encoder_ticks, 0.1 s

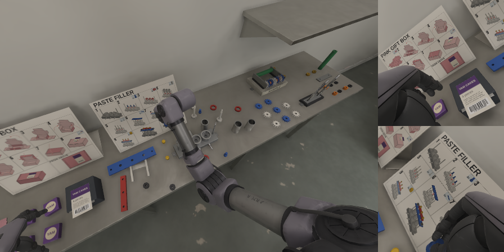R joints 33 -11 94 3 -92 -19, 613 -162 187, 0 1 -100, 92 40 0, 3, tips 15 36 124, 21 54 125, 5 55 125, -12 43 56, -28 40 51. L joints 2 39 134 31 -92 26, 443 359 216, 0 0 -100, -100 0 0, 96, tips 15 12 123, 26 -105 124, 5 -106 125, -16 -106 122, -40 -102 103. Torso joints 527. Base. Head -34 58. Camera 217 -38 776, 44 -30 -85, -56 -83 0
2423,1927,3119,2086,997,1832,3,15,36,124,21,54,125,5,55,125,-12,43,56,-28,40,51,2074,2494,3577,2404,999,2347,96,15,12,123,26,-105,124,5,-106,125,-16,-106,122,-40,-102,103,527,0,0,2048,1662,2707

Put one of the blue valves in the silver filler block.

2372,1944,3207,2114,965,1835,0,17,52,118,20,45,121,5,48,122,-12,43,56,-28,40,51,2073,2495,3578,2405,999,2348,96,15,12,123,26,-105,124,5,-106,125,-16,-106,122,-40,-102,103,527,0,0,2048,1662,2707
